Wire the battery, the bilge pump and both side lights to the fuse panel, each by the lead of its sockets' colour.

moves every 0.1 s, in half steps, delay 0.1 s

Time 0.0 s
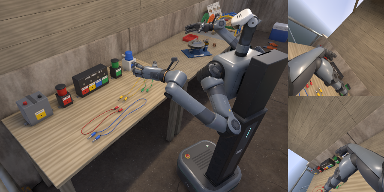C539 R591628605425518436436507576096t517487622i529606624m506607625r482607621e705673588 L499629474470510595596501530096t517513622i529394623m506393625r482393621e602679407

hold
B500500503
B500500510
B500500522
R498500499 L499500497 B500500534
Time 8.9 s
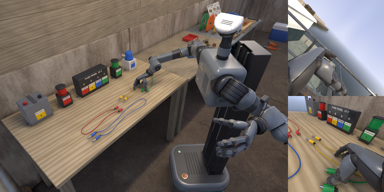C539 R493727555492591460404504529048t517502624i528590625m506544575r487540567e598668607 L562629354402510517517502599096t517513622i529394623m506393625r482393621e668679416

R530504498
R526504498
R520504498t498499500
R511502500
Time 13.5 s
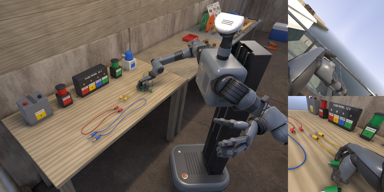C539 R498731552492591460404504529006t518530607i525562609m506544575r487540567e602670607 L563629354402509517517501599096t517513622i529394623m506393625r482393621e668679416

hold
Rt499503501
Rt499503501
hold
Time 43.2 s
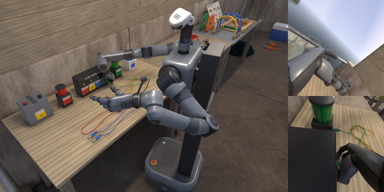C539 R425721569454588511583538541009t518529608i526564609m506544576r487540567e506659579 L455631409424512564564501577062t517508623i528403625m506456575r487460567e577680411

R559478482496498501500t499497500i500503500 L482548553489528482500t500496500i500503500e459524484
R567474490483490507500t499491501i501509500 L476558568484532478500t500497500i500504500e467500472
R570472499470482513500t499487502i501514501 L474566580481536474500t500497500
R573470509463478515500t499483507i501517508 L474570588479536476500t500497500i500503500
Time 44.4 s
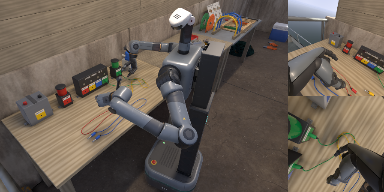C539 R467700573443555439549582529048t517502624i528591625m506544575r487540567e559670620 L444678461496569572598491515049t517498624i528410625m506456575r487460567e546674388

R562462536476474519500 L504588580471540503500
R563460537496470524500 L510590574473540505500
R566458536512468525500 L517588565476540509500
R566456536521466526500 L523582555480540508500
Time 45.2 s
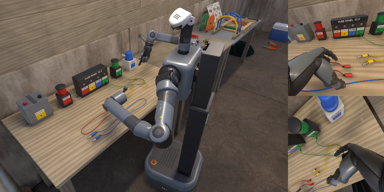C539 R495682587461544419502588547049t517502624i528591625m506544575r487540567e598661620 L452714485520590539593495463049t517498624i528410625m506456575r487460567e518668385

R563458531521468526500 L513526500497514503500
R557462526517472523500 L504512499
R548468521517478519500 L500504500
R537478515512482515500
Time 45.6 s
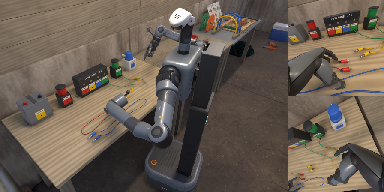C539 R508673593470550419475578557049t517502624i528591625m506544575r487540567e611664613 L454719485521591535589496455049t517498624i528410625m506456575r487460567e517668385

R526484509509486512500
R515490505
hold
hold
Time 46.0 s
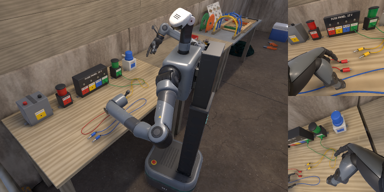C539 R513670595473552419465573559049t517502624i528591625m506544575r487540567e614668610 L454719485521591535589496455049t517498624i528410625m506456575r487460567e517668385

hold
L517504506
L533508509500502500500
L537516511
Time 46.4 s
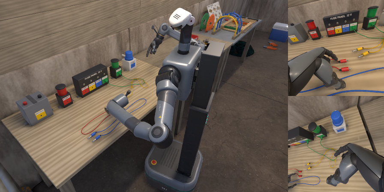C539 R513671595473552419465573559049t517502624i528591625m506544575r487540567e614668610 L456720486521591535589496455049t517498624i528410625m506456575r487460567e518668385

L533524509501502498500
L521528507
L507524505500502500500
L493516508
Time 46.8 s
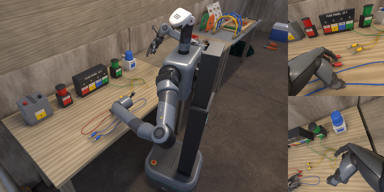C539 R513670595473552419465573559049t517502624i528591625m506544575r487540567e614668610 L462725488522591535589496454049t517498624i528410625m506456575r487460567e521669385

L485508514
L480502516
L479500518
L482500515
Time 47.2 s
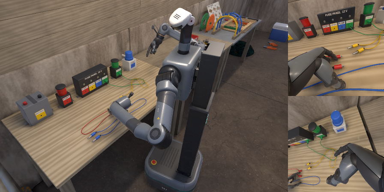C539 R513670595473552419465573559049t517502624i528591625m506544575r487540567e614668610 L459726491522591535588496453049t517498624i528410625m506456575r487460567e517672387

L487500512
L494500506
hold
hold
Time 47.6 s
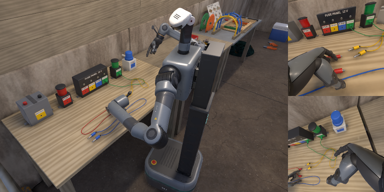C539 R513671595473552419465573559049t517502624i528591625m506544575r487540567e614668610 L456726493522591535588496453049t517498624i528410625m506456575r487460567e513674388

L500500500t500499499i500502497
Lt500495495i500508490
Lt500490488i499512484
Lt500488485i499510487
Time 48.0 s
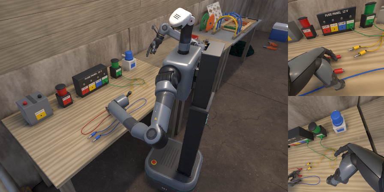C539 R513670595473552419465573559049t517502624i528591625m506544575r487540567e614668610 L456726493522591535588496453041t517494621i527417619m506456575r487460567e513674388

Lt500490488i499510493
Lt500490494i499510499
Lt500490498i500505500
Lt500496500i500505500
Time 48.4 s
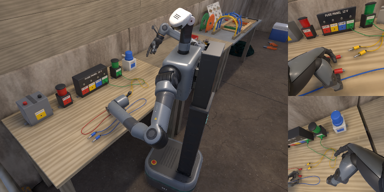C539 R513670595473552419465573559049t517502624i528591625m506544575r487540567e614668610 L456726493522591535588496453021t517481608i526430609m506456575r487460567e513674388

Lt500499500
Lt499500500
Lt500498500
Lt500499499i500502499
L500502500t501493498i499507497m500500498r500500498
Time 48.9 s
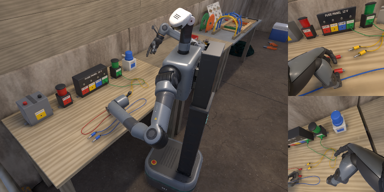C539 R513670595473552419465573559049t517502624i528591625m506544575r487540567e614668610 L456726493522591535588496453015t517477608i526433609m506456575r487460567e513674388

L501504498t500499500i500501500m500501500r500500499
L501506498t501494499i500504499m500500498r500500498
L501508498t500501501i501496502m500500501r500500501
L501510496
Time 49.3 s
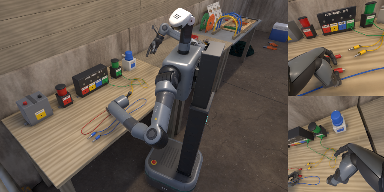C539 R513670595473552419465573559049t517502624i528591625m506544575r487540567e614668610 L456727493522591535588496453009t518473607i525437608m506457574r487460566e513674388

L503510497
L503510499
L503508499
L501506498
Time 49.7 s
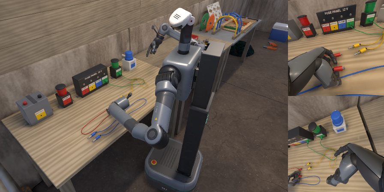C539 R513670595473552419465573559049t517502624i528591625m506544575r487540567e614668610 L457729492522591535588496453012t518473607i526434609m506456575r487460567e514674388

hold
hold
hold
L500502500
L500506500
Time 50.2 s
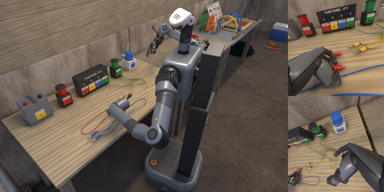C539 R513670595473552419465573559049t517502624i528591625m506544575r487540567e614668610 L457730492522591535588496453012t517473607i526434609m506456575r487460567e514675388

L500506500t500495500i500505500
hold
Li500505500
Li500505500
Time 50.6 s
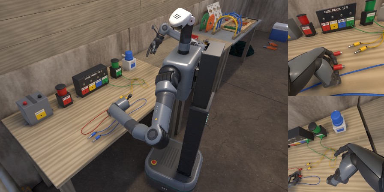C539 R513670595473552419465573559049t517502624i528591625m506544575r487540567e614668610 L457731492522591535588496453006t518470608i525438609m506456575r487460567e514675388

Li500505500
Lt500498500i500501500
L500504500t500500499i500503498
L500506500t500495498i499506497m500500498r500500498
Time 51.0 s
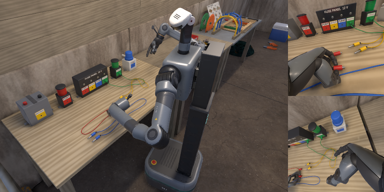C539 R513670595473552419465573559049t517502624i528591625m506544575r487540567e614668610 L457731492522591535588496453004t518469608i525441609m506456575r487460567e514675388

L500508500t500492496i499510495m500500497r500500497
Lt501491497m500500497
Lm500500497r500500497
L501508498m500500497r500500497
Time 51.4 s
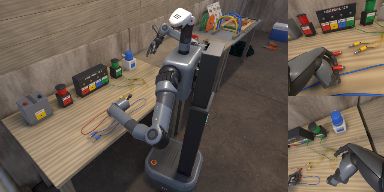C539 R513670595473552419465573559049t517502624i528591625m506544575r487540567e614668610 L457731492522591535588496453003t517469607i525443608m506456572r487460564e514675389

Lt501491497i499508496m500500497
Lm500500497r500500497
hold
R498500499 L499510497m500500497r500499497
hold
Lm500500497r500499498
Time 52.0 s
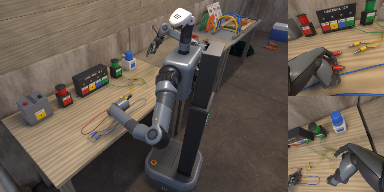C539 R513671595473552419465573559049t517502624i528591625m506544575r487540567e614668610 L457731492522591535588496453003t517469607i525443608m506456567r487459559e514675389

hold
L496502499t502487495i499512494m500499498r500499499
L490488499t502483493i499515491
L480474497501492498500t502483492i499516491
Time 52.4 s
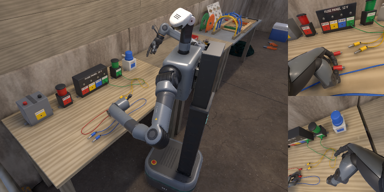C539 R513671595473552419465573559049t517502624i528591625m506544575r487540567e614668610 L457731492522591534588496453003t517469607i525444608m506455564r487458557e514675388

L472468496501480492500t503482492i499516490
L461466497500470487500t504484493i499515491r500499499
L447466494501460485500t504488495i499511494m500500499
L437470493501454484500t503492497i499508496e476526521
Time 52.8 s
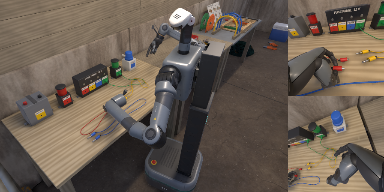C539 R513670595473552419465573559049t517502624i528591625m506544575r487540567e614668610 L449724491522590539594490469002t515468607i525444609m506455564r486457556e511675389

L431476493501454484500t503490496i499510495e467528527
L429482492501454485500t504488495i499512493e460524530
L427488491501454485500t504487494e455520531
L428492494501454484500t504485493i499514491e454520535
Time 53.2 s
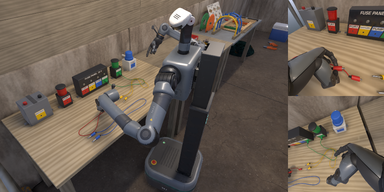C539 R513670595473552419465573559049t517502624i528591625m506544575r487540567e614668610 L434719490518586547598479502002t515468607i525444609m506455563r486457556e504680394

L428494494500454483500t504486494i499513492e450518540
L428498494500454483500t504485493i499514491
L427500496501454484500t505483492i499515490
L427502496501454484500t505482491i499517489m500500501
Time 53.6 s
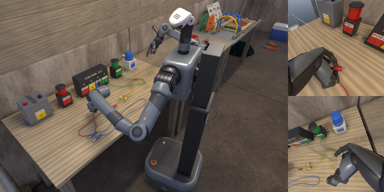C539 R513670595473552419465573559049t517502624i528591625m506544575r487540567e614668610 L418718489512584553588466534002t515468607i525444609m506455563r486457556e494684402

L427504496499454485500e450510552
L429508498499454485500t505482491e451510557
L428508500501452484500e450504559
L432512502501454484500e452500559
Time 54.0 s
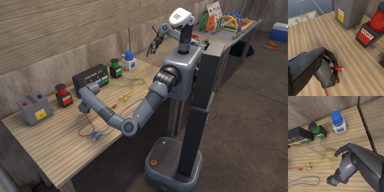C539 R513671595473552419465573559049t517502624i528591625m506544575r487540567e614667610 L402719488503583556566456561002t514468607i525444609m506455564r486457556e483686413

L435514503501458485500e454496558
L445516506500464487500e460496554
L456514510500470489500e465490545
L469514510500476494500e472484531
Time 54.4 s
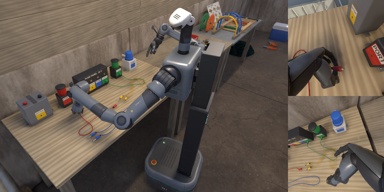C539 R513671595473552419465573559049t517502624i528591625m506544575r487540567e614668610 L389722489495582557540449576002t514468607i525444609m506455564r486457556e473686426

L480512508499482496500e481484519
L488506504499490497500t506483492i499515490e488490511
Lt505488495i499512493m500500499e494496504
L500500500t504491497i499509496
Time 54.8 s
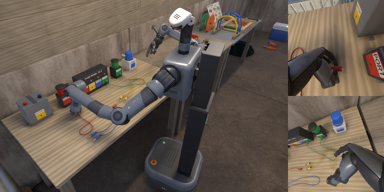C539 R513671595473552419465573559049t517502624i528591625m506544575r487540567e614668610 L385724491492582556530449580002t514468607i525444609m506455564r486457556e469683431

hold
Li499509495
hold
hold
L488496509501496498500t504489495i499510494m500500501
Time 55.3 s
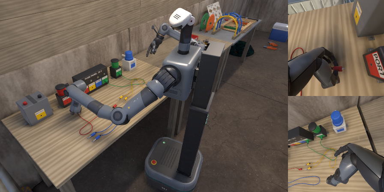C539 R513671595473552419465573559049t517502624i528591625m506544575r487540567e614668610 L385724491492583556530449580002t515468608i525444610m506455563r486457556e468683431

L476492519499490496500e475478529
L467490529496488494500e464464543
L464490530496488494500e463464551
L466490531498490495500e466464548
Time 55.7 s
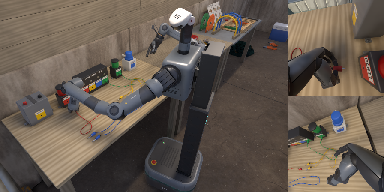C539 R513670595473552419465573559049t517502624i528591625m506544575r487540567e614667610 L379723495491584554523449583002t515468608i525444610m506455564r486457556e464679436

L469492527497492497500t504487495i499511493e472464543
L474494521t504486494i499512492e479472535
L479496518
L483498513
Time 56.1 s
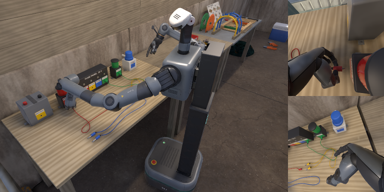C539 R513671595473552419465573559049t517502624i528591625m506544575r487540567e614668610 L373721500490585552518450585002t515468608i525444609m506455564r486457556e458671446

L486500510i499512493
L490500509t504489495i499511494
L493500508
L494498506
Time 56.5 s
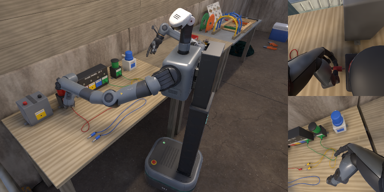C539 R513671595473552419465573559049t517502624i528591625m506544575r487540567e614668610 L370721502490585552518450585002t515468608i525444610m506455564r486457556e456669450

L494498506500498500500t504488495
L493498508500496500500t504486494i499513492
L492498512499496497500t505484492i499515490
L490498516499496497500t506482491i499517489
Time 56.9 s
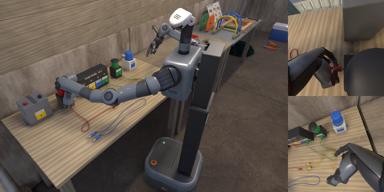C539 R513670595473552419465573559049t517502624i528591625m506544575r487540567e614668610 L369721502489585552516450585002t514468607i525444609m506455564r486457556e456668452

L487498519499494497500t507480490i499518487e491472531
L485498520498494499500t507479489i498520486
R499502504 L484498522498496499500
L483498526t509481490
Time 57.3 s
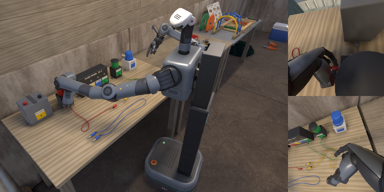C539 R513670595473552419465573559049t517502624i528591625m506544575r487540567e614668610 L368721503488586549511452587000t511465606i525444609m506455564r486457556e454664457

L484496528500500500500
L486496527
R496504505
hold
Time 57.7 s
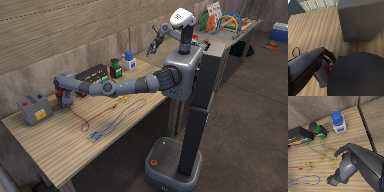C539 R514670595473552419465573559049t517502624i528591625m506544575r487540567e614668610 L367721504489587549509452587000t507462605i525444609m506455564r486457556e453660462

hold
L484496528502500501500t513482491i498522484
L482496532500498500500t513481490i498523483
L485498531500498500500i498524483
L492500523t513481490
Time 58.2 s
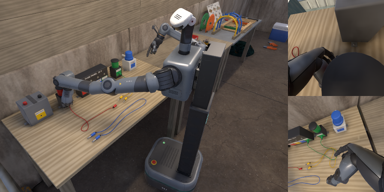C539 R514670595473552419465573559049t517502624i528591625m506544575r487540567e614668610 L365721505488587548507452588000t507462605i525444609m506455564r486457556e453657466

hold
hold
L497500508
L504498495t512481490
